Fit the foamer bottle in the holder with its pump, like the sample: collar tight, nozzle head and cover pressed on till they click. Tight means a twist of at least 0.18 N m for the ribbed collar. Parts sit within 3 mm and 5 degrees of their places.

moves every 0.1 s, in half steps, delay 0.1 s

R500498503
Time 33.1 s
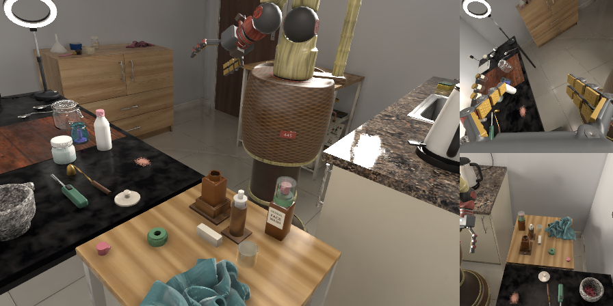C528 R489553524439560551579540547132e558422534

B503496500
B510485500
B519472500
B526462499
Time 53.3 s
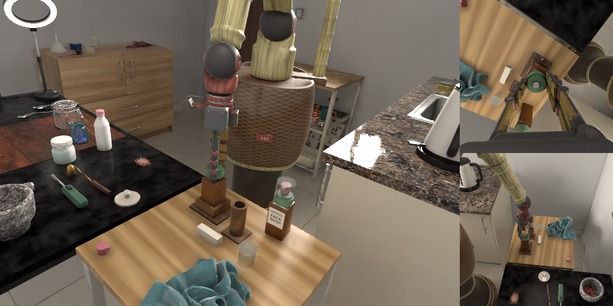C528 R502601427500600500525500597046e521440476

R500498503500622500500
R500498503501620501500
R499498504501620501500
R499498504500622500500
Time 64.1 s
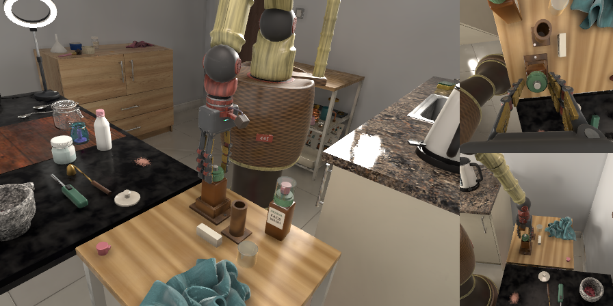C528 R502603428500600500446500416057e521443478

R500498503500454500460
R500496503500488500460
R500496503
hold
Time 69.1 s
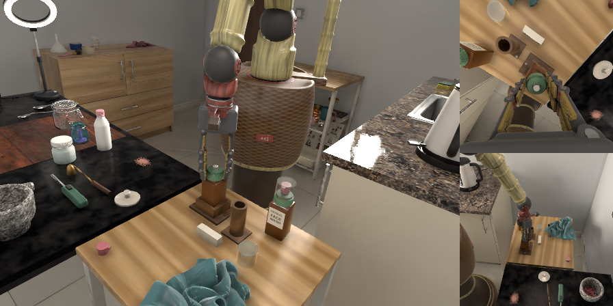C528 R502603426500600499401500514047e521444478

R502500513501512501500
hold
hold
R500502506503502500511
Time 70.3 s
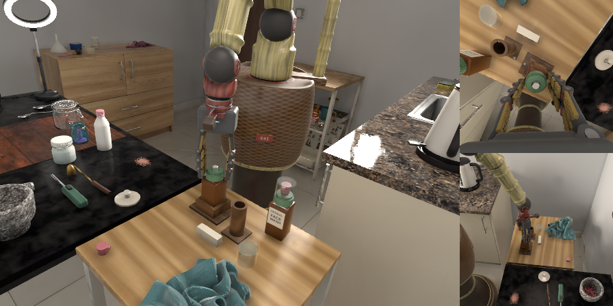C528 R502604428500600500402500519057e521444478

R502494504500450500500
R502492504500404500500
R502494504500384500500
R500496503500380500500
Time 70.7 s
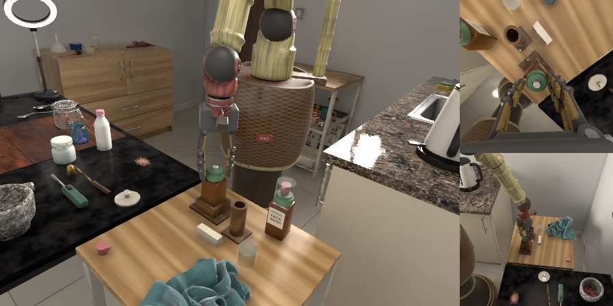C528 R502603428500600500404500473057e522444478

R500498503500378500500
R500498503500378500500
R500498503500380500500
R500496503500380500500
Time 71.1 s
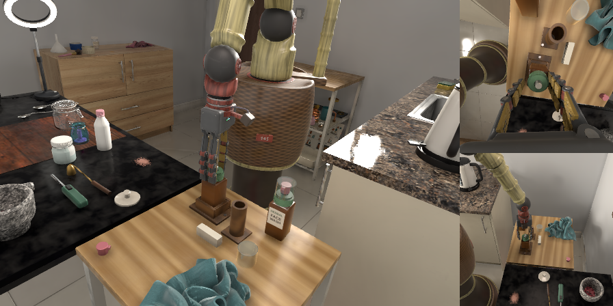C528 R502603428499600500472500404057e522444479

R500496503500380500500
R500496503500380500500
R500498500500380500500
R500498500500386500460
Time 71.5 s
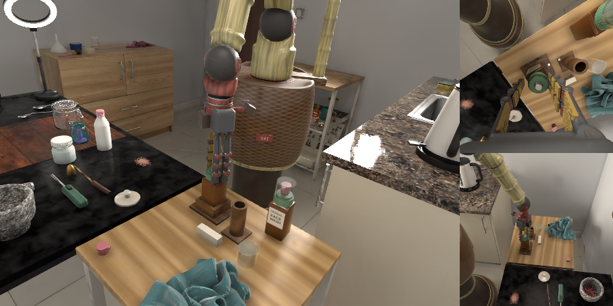C528 R502603428500600500557500418057e522444479

R501498501500428500460
R500496503500474500460
hold
R500496503500500500460
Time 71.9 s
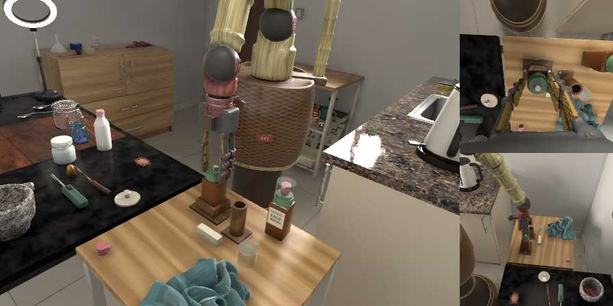C528 R502603428500600500581500441051e522444479

R500498503500500500460
R501498501500500500490
R501498501500502500490
R501498501500510500490
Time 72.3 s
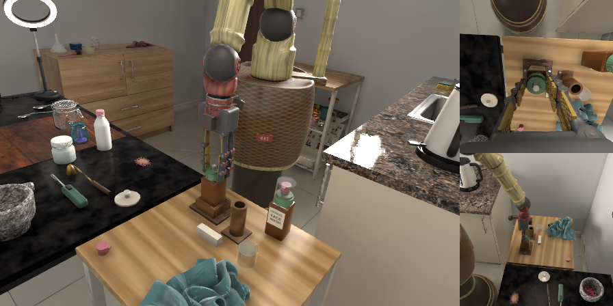C528 R502603428500600500580500440046e522444479

R500500503500550500500
R502500504500596500500
R499500504500622500500
R497500506500628500500
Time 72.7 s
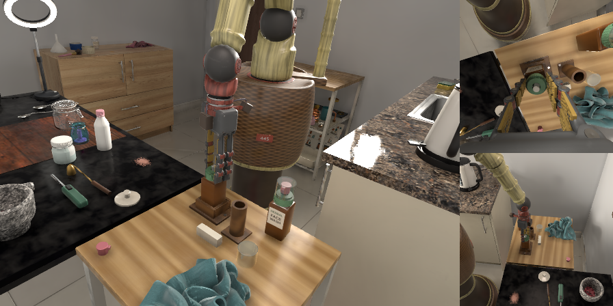C528 R502603427500600499548500412047e522444479

R499500507501628501500
R500500508503628500500
R500500508501628499500
R500500506500628500500
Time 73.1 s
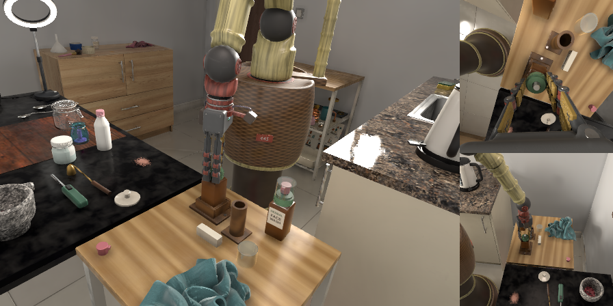C528 R502603427500600500461499408047e522444479

R500500506500628500500
R500498506501628499500
R500498506501630499500
R500498506503620500500
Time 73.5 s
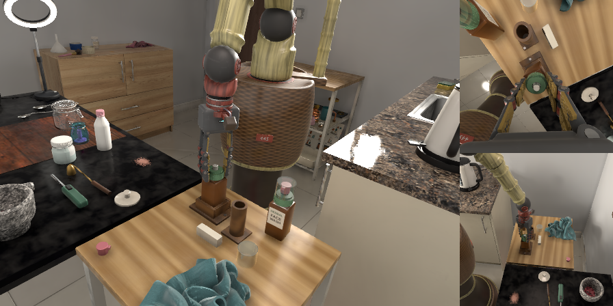C528 R502603428500600500401500484047e522444479

R500498506500578500500
R502498507500534500500
hold
hold
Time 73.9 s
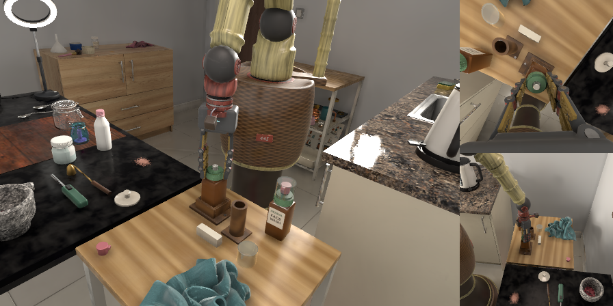C528 R502603428500600499401500516046e522444479

R499498504501506501512
hold
hold
hold
hold
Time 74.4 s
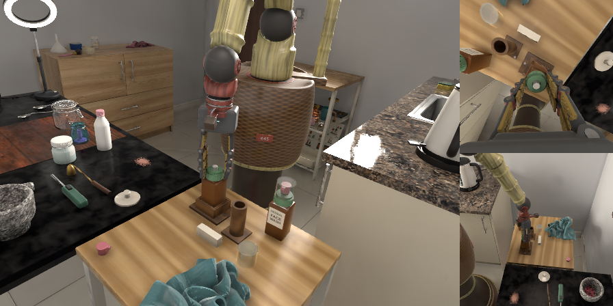C528 R502603428500600500402500518050e522444479

hold
R501496501500492500500
R501494501500450500500
R500494500500406500500
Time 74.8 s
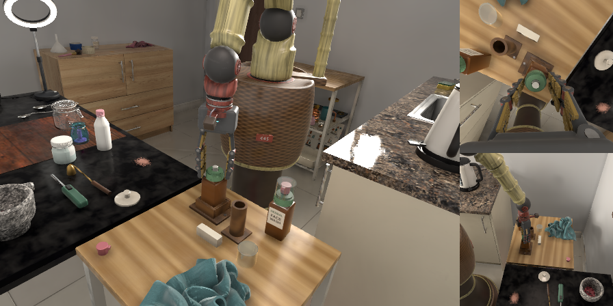C528 R502603428500600500401500512058e522444479

R500494500500384500500
R501496501500380500500
R501496501500380500500
R500496503500380500500
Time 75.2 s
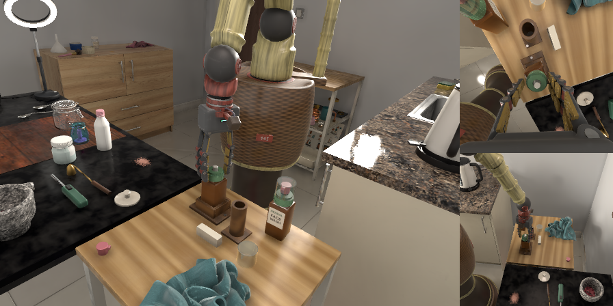C528 R502603428499600500425500434058e522444479

R500496503500378500500
R500498503501378499500
R499498501501380499500
R499498501500380500500
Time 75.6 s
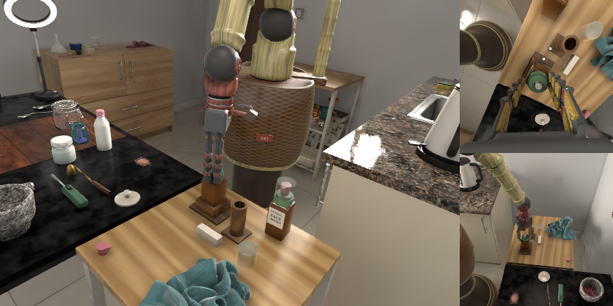C528 R502603428500600500495500400058e522444479

R501496501500380500500
R501496501500388500460
R501496501500428500460
R500498503500474500460
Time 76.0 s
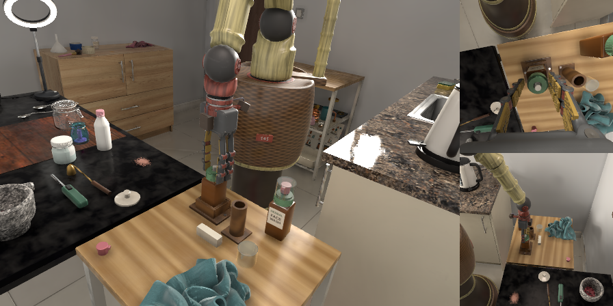C528 R502603428500600500573500432058e522444479

hold
R500496503500500500460
R501496501500500500460
R500498503500500500490
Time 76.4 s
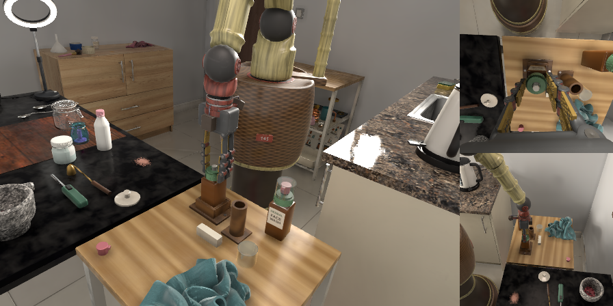C528 R502603428500600500581500441047e522444479

R500496503500500500490
R501496501500500500490
hold
R500498500500508500500
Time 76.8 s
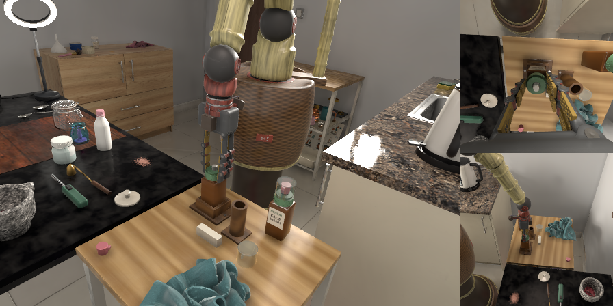C528 R502603428500600500581500441046e522444479

R499498501500544500500
R500500503499582501500
R500500506499604501500
R500500506500612500500
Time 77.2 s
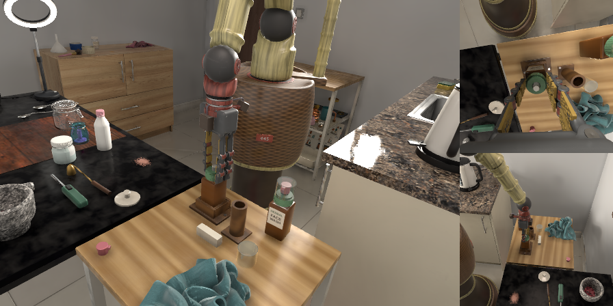C528 R502603427500600500561500421047e522444479

R500500506500612500500
R497500506501612501500
R499498507500610500500
R499500507500612500500
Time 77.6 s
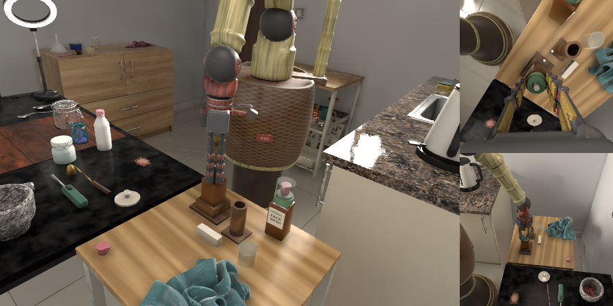C528 R502603427500600500479499402047e522444479

R500498506501612499500
R500498506501612499500
R500498506500610500500
R500500506500610500500
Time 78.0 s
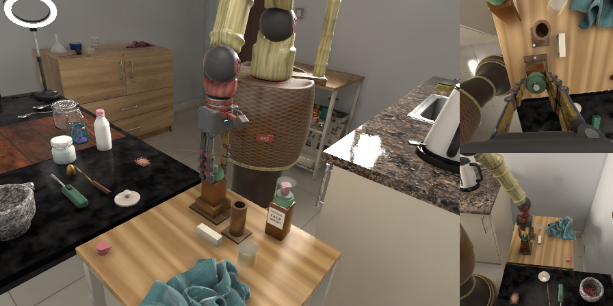C528 R502603427500600500422500437046e522445479

R500498506500610500500
R500498506503604500500
R500498506503570500500
hold
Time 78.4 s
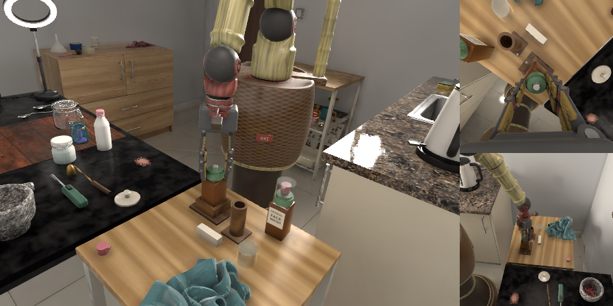C528 R502603427500600500401500513046e522445479

hold
hold
R500498506500506500511
hold
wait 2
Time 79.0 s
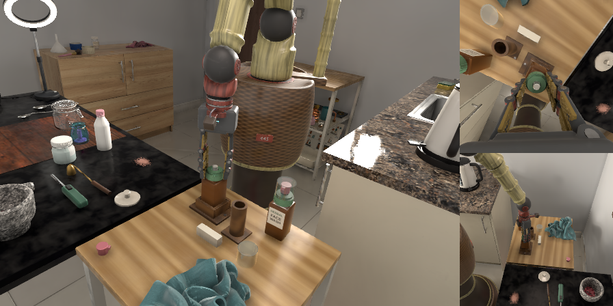C528 R502603427500600500402500518046e522445479

hold
R500498503
R500498500
hold
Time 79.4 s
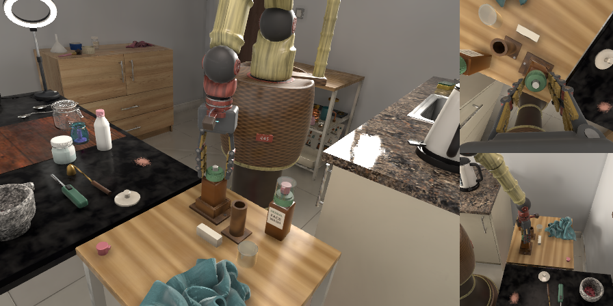C528 R502604428500600500402500520057e522445479

R501482501499500501510
R501456501
R496432499500474500500
R489424492500432500500
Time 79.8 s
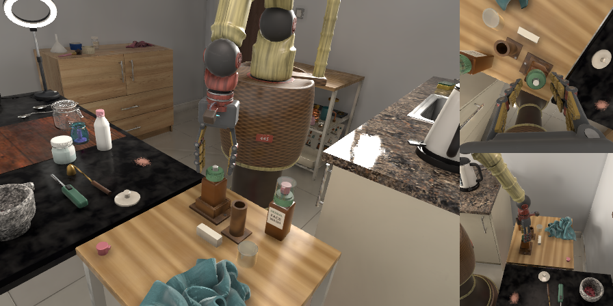C528 R501596427500600500401500513067e523440483

R477438484500400500500
R464466474501388499500
R455496468503386500483
R450514463501384501500
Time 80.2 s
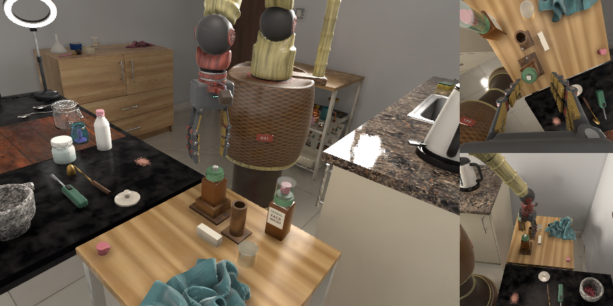C528 R495588422500600500421500439067e521439484

R448524464500384500500
R447526466500384500500
R445526464497386500500
R447526463497386500500
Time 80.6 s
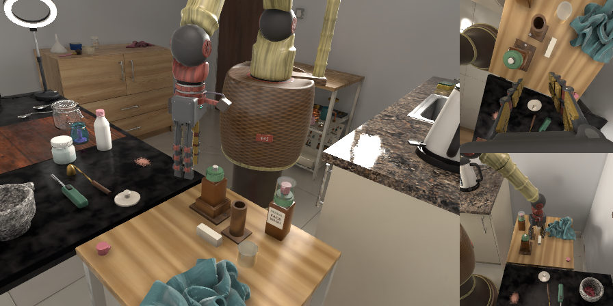C528 R484593415500600501484501401054e516445479

R447528463499384501500
R448528462499384501500
R450528463499384501500
R448526462499384501500
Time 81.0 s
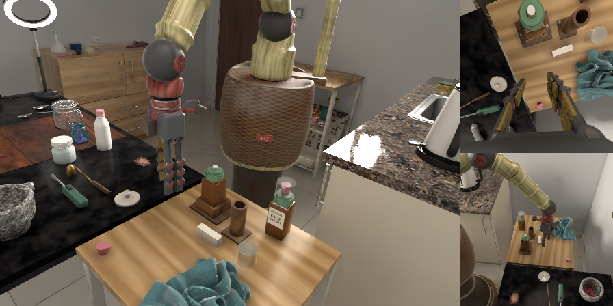C528 R473600406501600501564500423050e508455472

R447526463499386501500
R448526462499386501500
R450528463499384501500
R448528462499384501500
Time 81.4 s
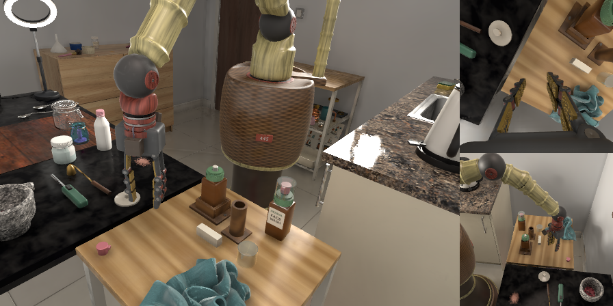C528 R459607397500600501600500509050e500469465

R447526463497384500500
R448526462497384500500
R450526463499386501500
R451526464499390501500
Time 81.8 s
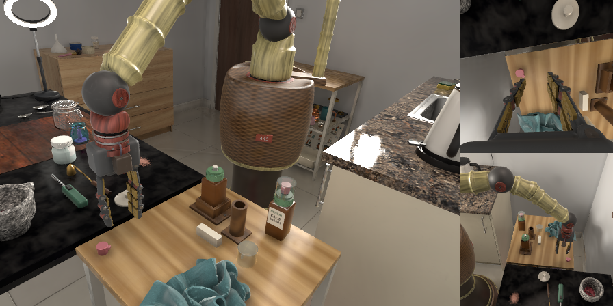C528 R448614388501600501558499581050e493483460

R458522471499406501500
R470516479499430501500
R484506488496456502500
R496500496
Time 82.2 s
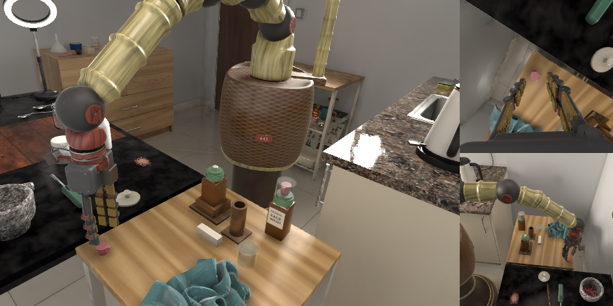C528 R440619383500600501508499600050e490493458

R500494500499496501500
hold
hold
R503514503
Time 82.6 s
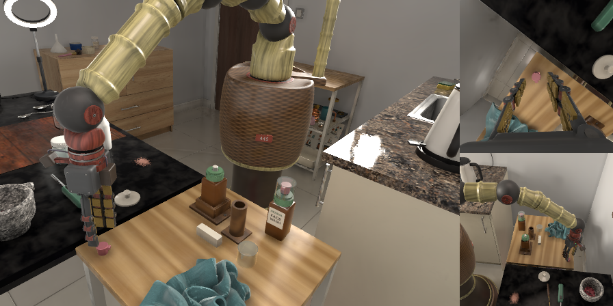C528 R440618382500600500506500600050e490494458

R503530503
R504542504
R501540501499502501487
R503534503
